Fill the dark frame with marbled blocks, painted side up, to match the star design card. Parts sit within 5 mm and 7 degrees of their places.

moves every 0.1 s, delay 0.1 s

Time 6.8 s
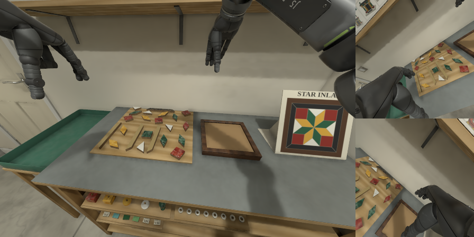C534 R529519361500600499501501600096t515488623i521606624m504606625r487607622l472604602e577512285 L436520316501600499499499400096t515512623i524395624m506394625r490460566l479461560e386525267 E500526

B513507497
hold
hold
hold
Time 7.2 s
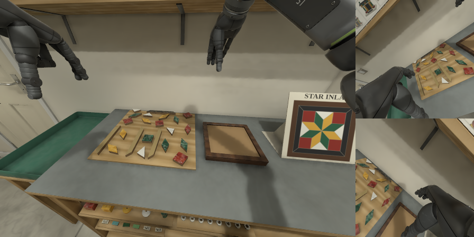C534 R530517360500600500501500600096t515488623i521606624m504606625r487607622l472604602e577511288 L437519315500600500499500400096t515512623i524395624m506394625r490460566l479461560e384525270 E500526

hold
hold
hold
hold
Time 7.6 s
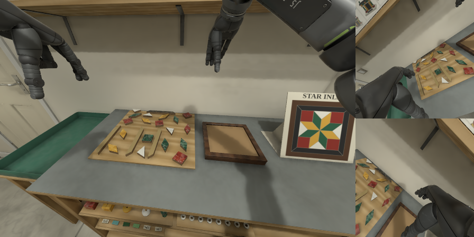C534 R529518362500600499501501600096t515488623i521606624m504606625r487607622l472604602e576512288 L436520316501600500499500400096t515512623i524395624m506394625r490460566l479461560e384525270 E500526

hold
R501499498 L502503501500498500500t500495501i500508501m500505500
L502510506500495500500t500490501i500514501m500511500e498501498
L502518511500491500500t500489501i500514500m500512500e497498494
